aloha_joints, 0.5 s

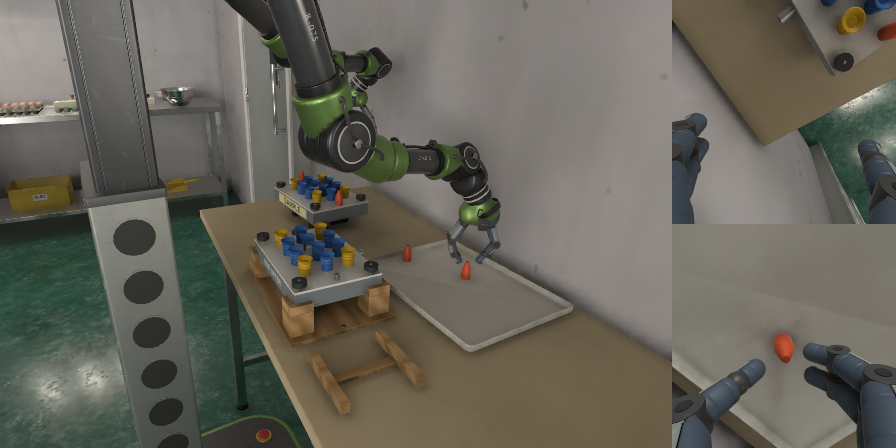R joints -8 14 67 -28 -56 -127, 585 -187 59, -6 5 -100, -82 57 8, 32, tips 0 -25 145, 12 25 146, -12 24 146. L joints 16 48 41 -35 -110 -62, 648 450 240, 0 0 -100, -77 64 1, 126, tips 0 75 145, 12 -74 147, -12 -74 147. Torso joints 843. Base. Camera -156 -851 535, 46 80 -38, 87 -49 1
[0.285, 0.835, 0.711, -0.609, -1.915, -1.083, 1.00, 0.000, 0.075, 0.145, 0.012, -0.074, 0.147, -0.012, -0.074, 0.147, -0.135, 0.249, 1.162, -0.486, -0.977, -2.211, 0.26, 0.000, -0.025, 0.145, 0.012, 0.025, 0.146, -0.012, 0.024, 0.146, 0.843, 0.000, 0.000, 0.000]

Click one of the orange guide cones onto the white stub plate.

[0.286, 0.834, 0.714, -0.609, -1.916, -1.084, 1.00, 0.000, 0.075, 0.145, 0.012, -0.074, 0.147, -0.012, -0.074, 0.147, -0.135, 0.282, 1.020, -0.533, -0.886, -2.145, 0.27, 0.000, -0.026, 0.146, 0.012, 0.025, 0.147, -0.012, 0.025, 0.147, 0.843, 0.000, 0.000, 0.000]
